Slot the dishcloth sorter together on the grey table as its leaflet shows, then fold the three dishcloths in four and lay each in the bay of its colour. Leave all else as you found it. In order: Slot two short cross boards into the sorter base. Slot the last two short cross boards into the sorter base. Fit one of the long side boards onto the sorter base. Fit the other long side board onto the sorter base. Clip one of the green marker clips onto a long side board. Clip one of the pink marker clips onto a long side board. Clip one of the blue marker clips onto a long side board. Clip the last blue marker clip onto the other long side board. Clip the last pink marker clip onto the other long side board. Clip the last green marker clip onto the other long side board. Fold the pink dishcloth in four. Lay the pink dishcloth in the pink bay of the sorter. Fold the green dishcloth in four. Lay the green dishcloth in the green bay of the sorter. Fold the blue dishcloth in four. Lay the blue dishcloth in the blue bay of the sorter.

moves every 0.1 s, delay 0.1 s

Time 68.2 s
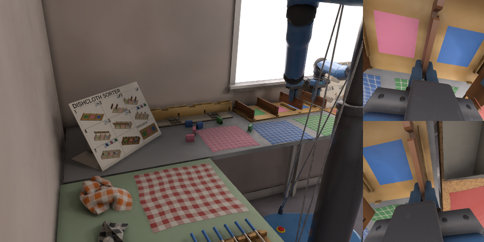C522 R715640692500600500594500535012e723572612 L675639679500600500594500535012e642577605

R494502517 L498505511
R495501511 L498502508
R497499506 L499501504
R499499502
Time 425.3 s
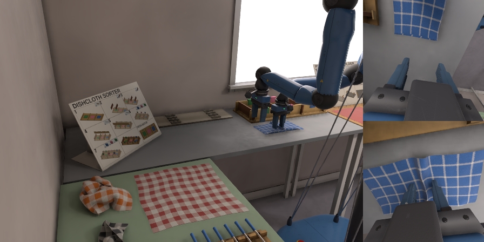C522 R633653609500600500593500536036e703572579 L598633588500600500533500406061e643582522

R501503499
hold
hold
R501503499500500500495
hold
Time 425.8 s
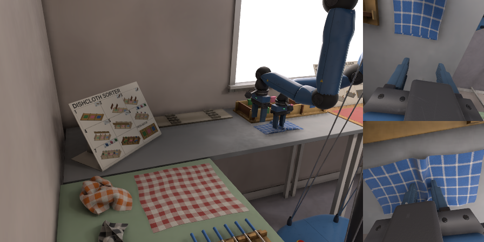C522 R633653609500600500593500536028e704572579 L598633588500600500533500406061e643582522

hold
hold
R501503500499500500496
hold
hold
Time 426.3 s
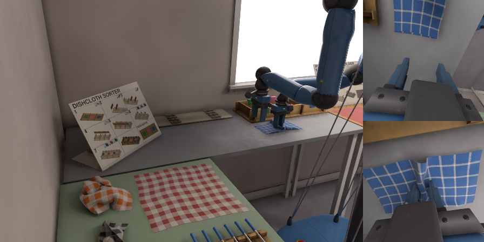C522 R633653609500600500593501536024e704572579 L598633588500600500533500406061e643582522

hold
R501503499500500499496
hold
R501503499500500500500
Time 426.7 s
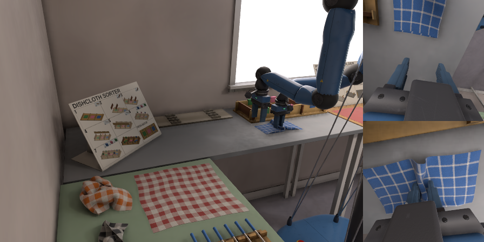C522 R633653609500600500593500535020e703572579 L598633588500600500533500406061e643582522

hold
R501502499500500500495
hold
R501503500
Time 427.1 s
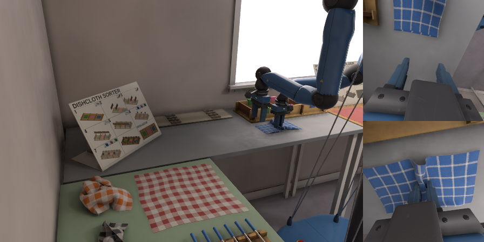C522 R633653609500600500593500535016e704572579 L598633588500600500533500406061e643582522

hold
R501503499500500500496
hold
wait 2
R501503499500500500496
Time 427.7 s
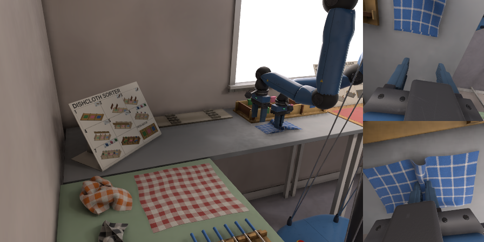C522 R633653609500600500594500535011e704572579 L598633588500600500533500406061e643582522

hold
hold
hold
R501503500499500499496
hold
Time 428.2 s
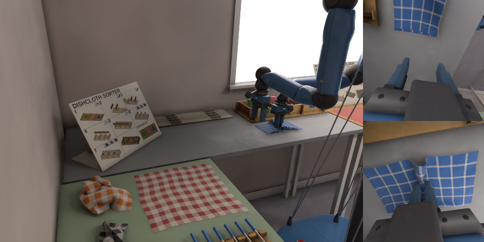C522 R633653609500600500594500535010e703572579 L598633588500600500533500406061e643582522

R501503499500500500500
hold
hold
hold
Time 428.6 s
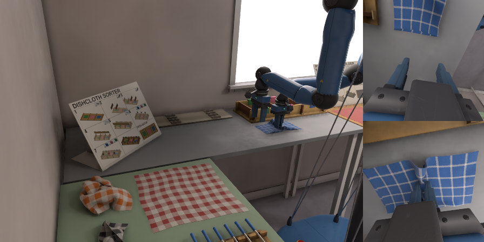C522 R633653609500600500594500535010e704572579 L598633588500600500533500406061e643582522

hold
hold
R500500500
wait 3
R500500500500500500510
R500500500500500500508
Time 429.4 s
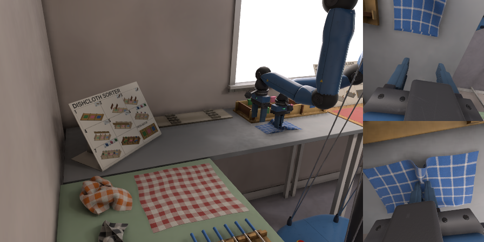C522 R633653609500600500594500535010e703572579 L598633588500600500533500406061e643582522

hold
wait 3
R500500500500500500508
hold
hold
